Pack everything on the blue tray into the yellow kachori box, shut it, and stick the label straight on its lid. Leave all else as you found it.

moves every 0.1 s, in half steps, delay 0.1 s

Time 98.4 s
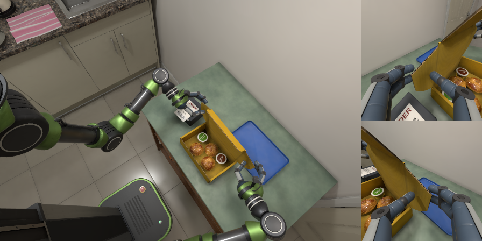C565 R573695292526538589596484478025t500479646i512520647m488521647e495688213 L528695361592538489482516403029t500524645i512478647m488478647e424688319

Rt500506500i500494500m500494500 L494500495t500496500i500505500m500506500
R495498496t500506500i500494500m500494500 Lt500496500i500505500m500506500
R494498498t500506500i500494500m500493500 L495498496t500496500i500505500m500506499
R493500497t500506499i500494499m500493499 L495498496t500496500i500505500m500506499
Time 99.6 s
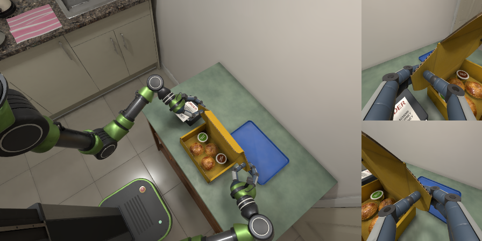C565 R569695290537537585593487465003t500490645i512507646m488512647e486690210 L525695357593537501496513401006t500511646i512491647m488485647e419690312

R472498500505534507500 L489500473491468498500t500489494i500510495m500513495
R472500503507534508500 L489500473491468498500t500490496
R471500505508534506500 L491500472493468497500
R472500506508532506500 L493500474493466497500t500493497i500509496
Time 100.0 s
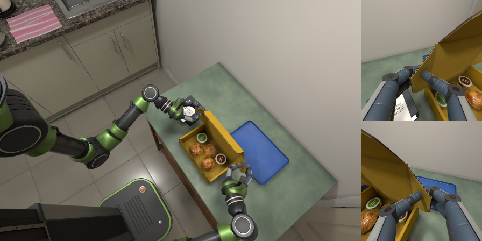C565 R565695290551538577585492448000t500492644i512507646m488512647e475693207 L524695354591537516514508401000t500508643i512493646m488488646e411693303

R471500507507532503500 L495500471492466494500
R471500507507534503500t500507497i500490495 L495500471494466495500
R470502509507534503500 L497502469494466495500
R470502509506534502500 L498502468494466495500
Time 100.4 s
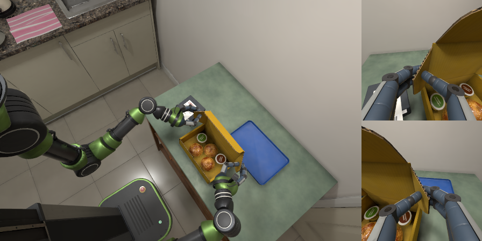C565 R562695291564536568573497432000t500493643i512507646m488510646e465693203 L523695350587536532534503406000t500507643i512493646m488489646e404693296

R467504512504532501500 L498504465495468496500
R463506514503530500500 L499506460498470496500
R459510513504526498500 L495510458501474496500i500509496m500507497
R458514510505520497500m500492497 L493516458502480494500
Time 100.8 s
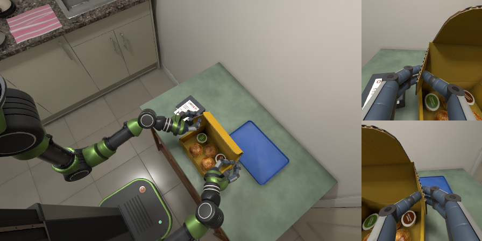C565 R557696293575536555559499420000t500492644i512506646m488509646e458693198 L523696345581536547551500414000t500507643i512493645m488491645e396693291

R461520504 L486520463
R464526497504504495500 L482526468504496495500i500510496m500505498
R468532489502494494500 L477532474504504495500
R468536485502488494500 L473536476504512495500
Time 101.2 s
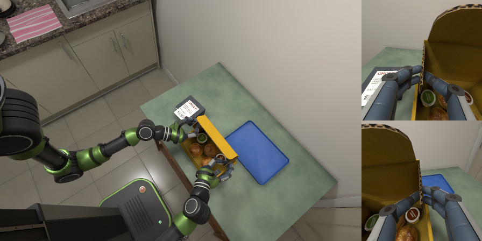C565 R551699293580532551554500416000t500492644i512507645m488507646e453692193 L520699339578532553556500417000t500508643i512492646m488491645e390692289

R473540483504484495500m500495498 L474540482504516495500
R475540483504484495500 L476542486504516495500
R480542484504484495500 L479542488504516495500i500512495m500503499
R483542486502486494500 L480542489502516494500
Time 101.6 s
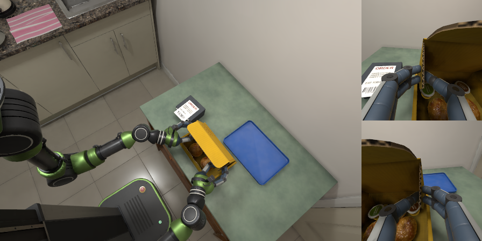C565 R546705290577528558560500420000t500492644i512508645m488507646e448691190 L516705336583528548550500413000t500508643i512492646m488492645e385691286

R486542489502486494500 L485542490502514494500
R486542492504488495500 L488542493504512495500
R488540493504488495500 L489540494504512495500
R489536494504488495500 L491536495504510495500
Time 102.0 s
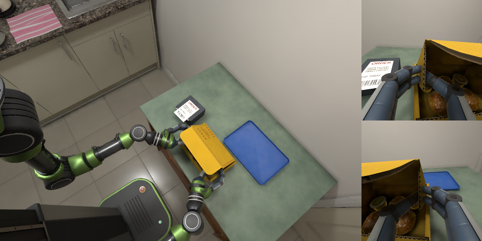C565 R544710288574525563565500424000t500492644i512508645m488507646e445690189 L513710335587525543544500410000t500508643i512492645m488492645e383690283

R494526495 L494526495503508497500
L498516496
hold
hold
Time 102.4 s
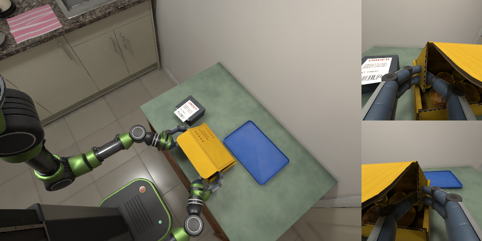C565 R543715287571522567568500427000t500492644i512508645m488507646e444690190 L512715334589522540541500409000t500508644i512492645m488492645e383690282

hold
Rt500507497i500490496m500496498 Lt500494497i500510496m500502499
Rt500503499i500496499m500498500 Lt500497499i500504499m500501500
Rt500499500i500501500m500501500 Lt500501500i500499500m500499500
Rt500498500i500502500m500502500 Lt500502500i500498500m500498500
Rt500497500i500503500m500503500 Lt500503500i500498500m500497500
Rt500496500i500503500m500504500 Lt500504500i500497500m500496500
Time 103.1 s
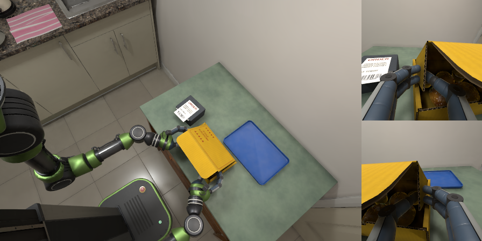C565 R543715287571522567569500427003t500490644i512510646m488509646e444690190 L512715334589522539540500408003t500510644i512489646m488490645e383690282

Rt500489500i500511500m500512500 Lt500511501i500489500m500488501
Rt500481501i500520500m500520500 Lt500520502i500478500m500480501
Rt500481501i500523500m500520501 Lt500526501i500473500m500475501
Ri500514500m500513500 Lt500529501i500472500m500472500
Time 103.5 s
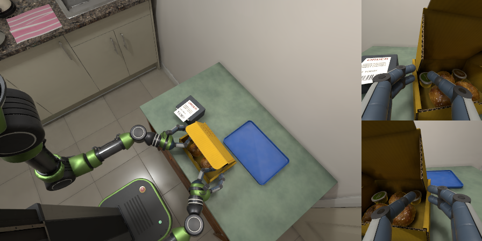C565 R543715287571522567569500427031t500476645i512524646m488523646e445690190 L512715334589522539540500408032t500524645i512475647m488475646e383690282

Rt500493500i500505500 Lm500481500
Li500490500
Rm500501500 Lm500496500
Lm500498500
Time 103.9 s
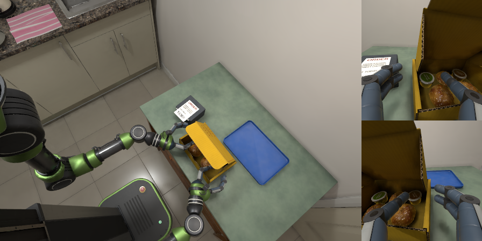C565 R543715287571522567569500427050t500466645i512533646m488532646e445690190 L512715334589522539540500408078t500548646i512453647m488453647e383690282

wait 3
R497498495 L486496499
R492496488 L470492496
R486494479 L457488493
R481490472 L451488491
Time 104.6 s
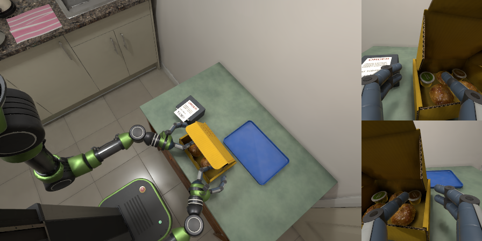C565 R543715287571522567569500427050t500466645i512533646m488533646e444690190 L510715334589522539540500408079t500549646i512452647m488452647e382690281

R479490468 L449486490
R479490465 L449488493
R480490464 L454486506498504512500
R480488464 L457486525494508526500
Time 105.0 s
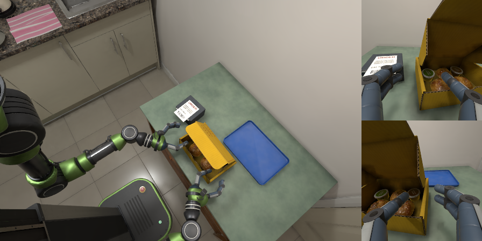C565 R540713282571522567569500427050t500466645i512533646m488533646e439689188 L502713333589522539540500408079t500549646i512452647m488452647e377688275

R478478464497502497500 L466490539492512542500
R472468467493502492500 L474496546491512557500
R462452474486504486500 L486500553489514565500
R450442483481506479500 L494498559486514568500
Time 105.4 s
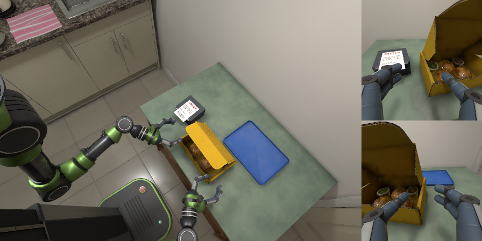C565 R536710276571522566568498427050t500466645i512533646m488533646e433686186 L496711337586541532534504406079t500549646i512452647m488452647e383689274

R440428495474508474500 L515484574483510566500
R435420504471510472500 L538466587481506562500
R439414515470510471500 L560450592481502552500
R446414523473510470500 L571442588481498539500
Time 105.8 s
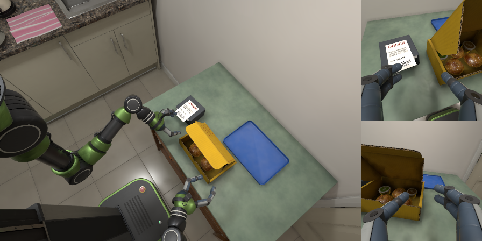C565 R527700274577522560564479426050t500466645i512533646m488533646e428681174 L497710348566572522525506403079t500549646i512452647m488452647e400693292

R460412534474508472500 L581440581485494529500
R471408546474510472500 L596438572484490523500
R486404558473512473500 L611448551484488523500
R499406566472514475500 L624466518484484523500
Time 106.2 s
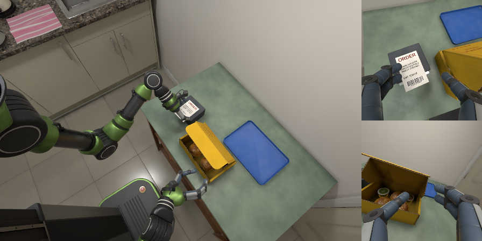C565 R519686280582518554556457429050t500466645i512533646m488533646e442681163 L510702362550585515527501404079t500549646i512452647m488452647e422689315

R510416570468510476500 L627494476486484524500
R516432569462506480500 L619518439490484522500
R520452565457500483500 L606536413492486522500
R521470560452496487500 L597546398494488521500
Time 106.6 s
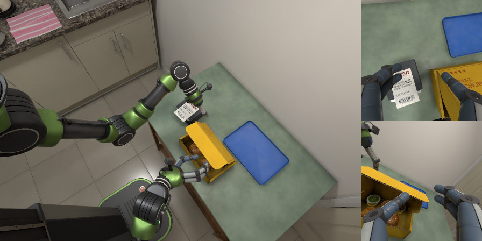C565 R520672291588515546544437436050t500466645i512533646m488533646e457690180 L530699362536593511535497407079t500549646i512452647m488452647e441681324

R523486554449492490500 L591548396495488519500
R524498550449490493500 L589548399495488519500
R523506544453488495500 L581546409496490517500
R520508539457490496500 L570540420496492515500
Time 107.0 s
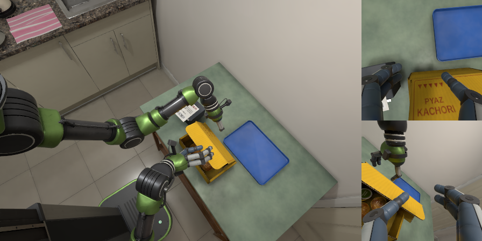C565 R524668301587521544541419458050t500466645i512533646m488533646e464693202 L546707346523597509543499410079t500549646i512452647m488452647e452676319

R516506528466492498500 L550528440497494510500
R507502516 L527516463
R502500507
hold
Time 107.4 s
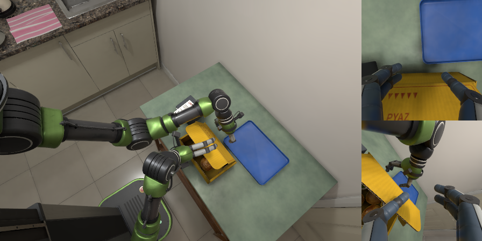C565 R528670306586528543541412477050t500466645i512533646m488533646e467693214 L556713336515598508546500411079t500549646i512452647m488452647e460672316

hold
hold
R495512496 L494512498
R491526492 L491524495
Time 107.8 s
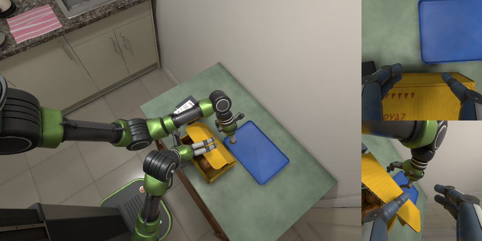C565 R528670307585529543541411479050t500466645i512533646m488533646e468692215 L557713334515598508546500411079t500549646i512452647m488452647e460672316

R486542489499498502500 L486538492
R480550487497498503500 L483544489
R477558484497500507500 L483544489
R474562482494500511500 L483540489
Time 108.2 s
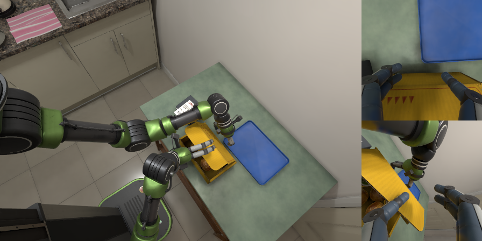C565 R526674306585530543542412479050t500466645i512533646m488533646e466693210 L555717334515599508546500411079t500549646i512452647m488452647e458673315

R474564482492500514500 L488532490
R475562483492500517500 L489524491
R486558489491500518500 L494514495
R498552496490500522500
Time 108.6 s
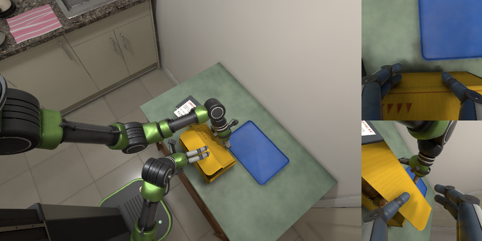C565 R522686303583538542548414483048t500467645i512533646m488533646e464693205 L553725332515598508546500411079t500549646i512452647m488452647e455676314

R510548503488500524500t500497501
R518542509487500526500
R521538512487500523500t500496501 Lt500501499
R523536513488500521500
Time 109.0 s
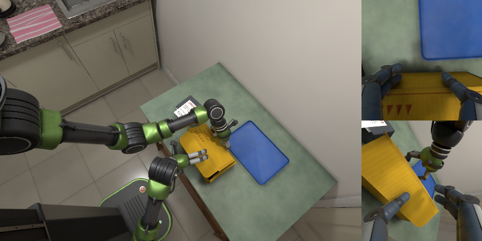C565 R522694302578549539558420487048t500468645i512533646m488533646e465693207 L553725332516598508547500412079t500549646i512452647m488452647e455676314

R518536509490500515500t500496501
R512536507495500509500t500496501
R503538503
R497542497501500498500
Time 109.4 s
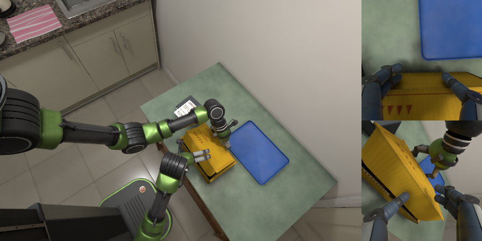C565 R524700304571561536567426492050t500466646i512533646m488533646e468693212 L553725332516598508547500412079t500549645i512452647m488452647e455676314

R494542495503500493500 Lt500501501
R491540492505500491500
R491536492505500491500t500503499i500498500m500498500
R492528494505500491500t500507498i500496499m500495499
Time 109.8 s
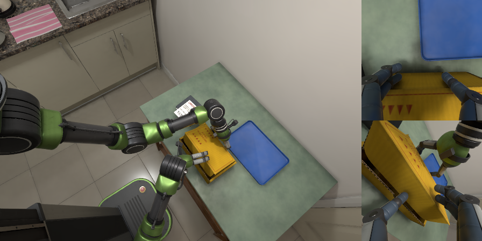C565 R524708304572560536566425492053t500463646i512533646m488534647e466693207 L553725332516598508547500412080t500549645i512452647m488452647e455676314

R495518496t500511498i500493499m500492499
hold
hold
Rt500504499i500499500m500493499
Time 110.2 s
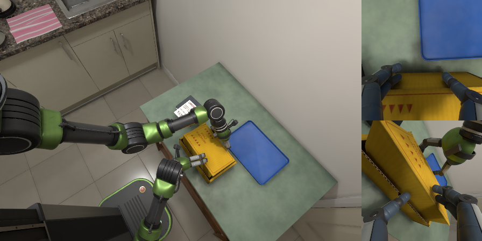C565 R523712303574556537564423491045t500469645i512528645m488534646e464693204 L553725332516598508547499412080t500550646i512452647m488452647e455676314

Rt500502500i500501501m500494500 Lt500499500
Rt500501500i500502501m500495500 Lm500499500
R498498499500502500500t500499501i500503501m500496500
R494496495496500505500t500496501i500506501m500500499
R489494494494498508500t500492501i500509501m500504500
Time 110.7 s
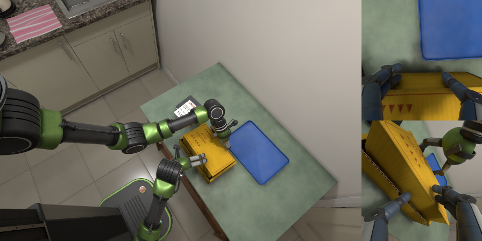C565 R523712303574556537563423491045t500469645i512528646m488533647e464693203 L553725332516598508547500412080t500549646i512452647m488452647e455676314

R485494493490496512500t500492500i500509500m500505500
R484498497488496511500t500493500m500505500
R483506505490498510500t500497500m500503500 Lt500501500
R484514513492498507500i500502500 Lm500501500
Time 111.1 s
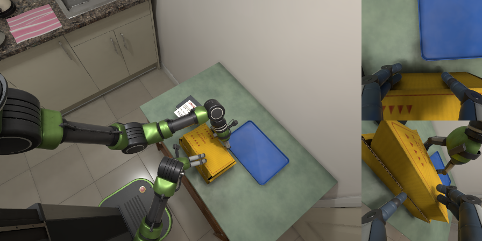C565 R520711302569563535568427497061t500460646i512538647m488538647e465693205 L553725332515599508547500412080t500549646i512452647m488452647e455676313

R486518517494498508500
R488522518494498508500m500498500
R488524518494498508500m500495500
R487530516495498506500m500493500 Lt500500499
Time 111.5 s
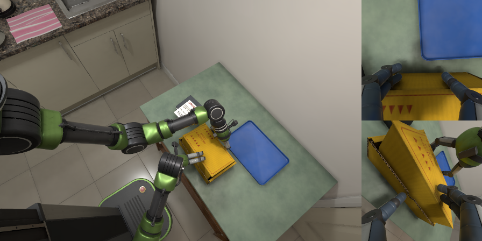C565 R518715305566567533571430500065t500460646i512539647m488544647e466693209 L553725332515599508547500412080t500549646i512452647m488452647e455676313

R490534510m500492500
R492538504m500491500
R493540499m500491500
R494536498
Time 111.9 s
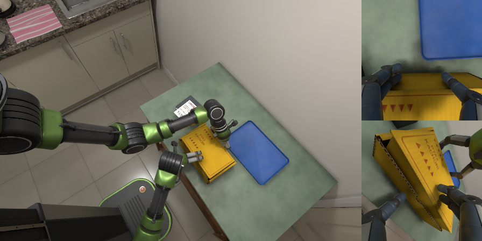C565 R517720306565569532573431502063t500460646i512539647m488541647e467693210 L553726332515599508547500411079t500549645i512452647m488452647e455676313

R496530499m500492500 Lt500501501
R497522497m500493499
hold
hold
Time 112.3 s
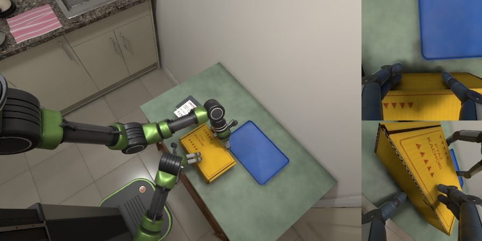C565 R517725306565569532573431502062t500460646i512539647m488539647e466693209 L553725332515599508547500411080t500550646i512452647m488452647e455676313

R498502499
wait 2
R494480495t500504500i500496500m500497500 L499466507506502499500t500496500i500504500m500504500
R486460492t500512500i500488500m500499500 L497436516514508498500t500489500i500512500m500512500
R483444489t500512500i500488500m500501500 L485418532531516497500t500489500i500512500m500512500
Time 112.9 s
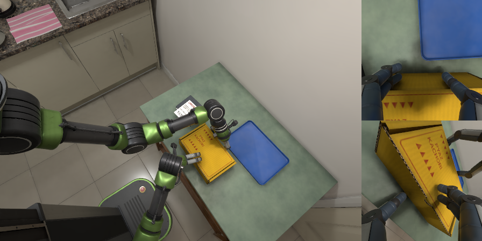C565 R516725306565569532573431502061t500460646i512538647m488537646e466693209 L553725332515598508546500411079t500549646i512453647m488453647e455676313

R484438485500500503500t500512500i500488500 L463424542547526496500t500489500i500512500m500512500
R502430476507502513500t500513500i500487500 L444444547558532495500t500498500i500501500m500501500
R522424464517506527500t500513500i500487500 L431462547562536496500t500492499i500506499m500506499
R544436448527510540500t500502499i500498499m500497500 L418474542564538497500t500498500i500501500m500501500
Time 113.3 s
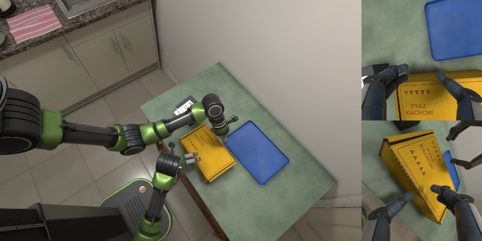C565 R514717304564570533573432502042t500473646i512526647m488538646e466693209 L550713338519595524537516409055t500538646i512465647m488465647e452678312

R560454438534514548500t500506497i500495498m500489499 L408478534564540497500t500493499i500506499m500506499
R578468435538516551500t500503500i500496500m500493500 L395476526564540497500t500498500i500502500m500502500
R592474440540516553500i500496501m500488501 L384476517562542499500t500494499i500504500m500504500
R608478448541518554500i500497501m500489501 L375480512561544500500t500500501i500500501m500500501
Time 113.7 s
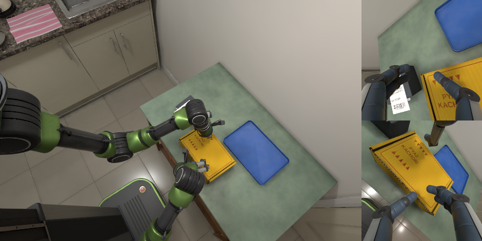C565 R523707295546578542588455486024t500483644i512517646m488531646e467693206 L534708346532578554516551416046t500532645i512469646m488469646e437686306

R622480457543518552500m500488500 L373490511561544500500t500501500
R631482459543518552500t500501500m500491500 L375502512561544500500i500499500m500499500
R633482458543518552500t500507497i500495498m500497498 L376512513560544502500t500501500
R632482457541518551500t500501500i500500499m500497500 L378524515560546502500
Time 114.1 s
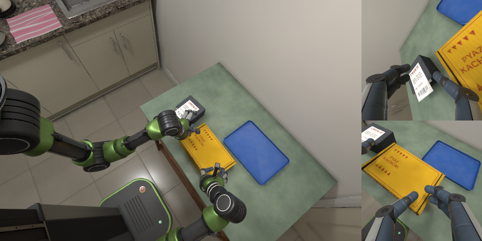C565 R542704288526577558595490470015t500485646i512514647m488519647e476692210 L514705348548557567497578437045t500532645i512469647m488469647e412693298

R626482455541518551500t500499500i500501500m500496500 L385530515558546501500
R613484458536516547500 L403538519554542500500
R596486464530514539500 L426538522546536501500
R563490476520510523500 L455528518530522501500
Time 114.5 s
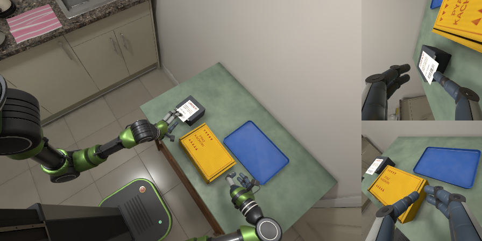C565 R563701281510567573589526463012t500486645i512514646m488515647e492689211 L496709351566534567483593468046t500532645i512469646m488469646e384691287

R530494488511506512500
R508498496 L492506504
R500498500500500500500
R497498500
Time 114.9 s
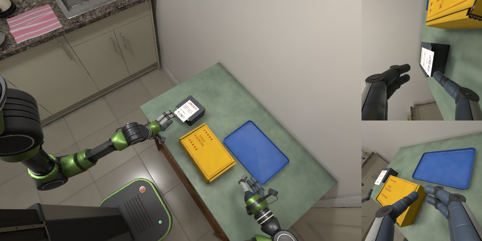C565 R571700278506561579584540462012t500485645i512514646m488514646e499686210 L491713353572526564480597483046t500532645i512469646m488469646e377689282

hold
L502510501t500495500i500505500m500505500
L508530506
L514546511t500495500m500505500
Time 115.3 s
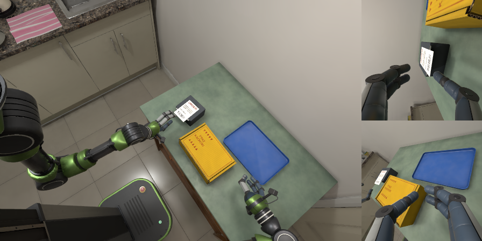C565 R571699278506562578584539462012t500485645i512514646m488514646e499686210 L491713353572526564480597483046t500532645i512469646m488469646e377689282

L520550516t500495500i500505500m500505500
L522542520t500495500i500505500m500505500
L527526524t500495500m500505500
L530512527t500495500i500505500m500505500
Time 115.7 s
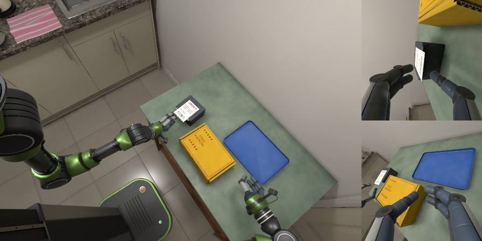C565 R571700278506562578584539462012t500485645i512514646m488514646e499686210 L494721356572526564480597483031t500525645i512476646m488476646e380690283

L531504528t500495500i500505500m500505500
L525500523t500495500m500505500
L514498514t500495500i500505500m500505500
L505498507t500495500i500505500m500505500
